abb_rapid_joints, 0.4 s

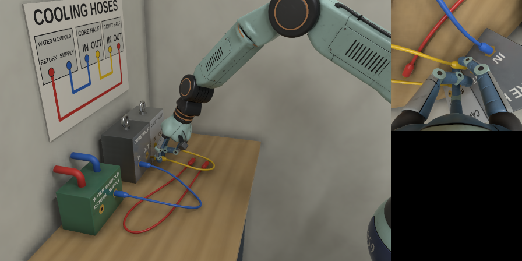R joints 29 49 81 31 22 -47, 603 -305 55, 42 -7 -90, 90 -13 43, 18, tips 0 23 116, 14 3 151, -12 4 149. Torso joints 280. Base. Camera 401 604 565, 10 -90 -41, -99 -11 0
MoveAbsJ [28.9,48.8,80.9,31.4,22.4,-46.8], vmax, fine, tool0;
g_MoveTo 17.6;
Set_thumb [0.0,23.1,116.0];
Set_index [14.3,3.2,150.6];
Set_middle [-12.0,4.2,149.0];
Set_torso [280.0];
Set_base [0.0,0.0,0.0];

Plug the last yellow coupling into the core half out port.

MoveAbsJ [28.9,50.1,77.6,29.0,24.1,-44.3], vmax, fine, tool0;
g_MoveTo 2.9;
Set_thumb [0.0,23.0,115.5];
Set_index [0.2,1.2,145.3];
Set_middle [1.5,2.8,143.6];
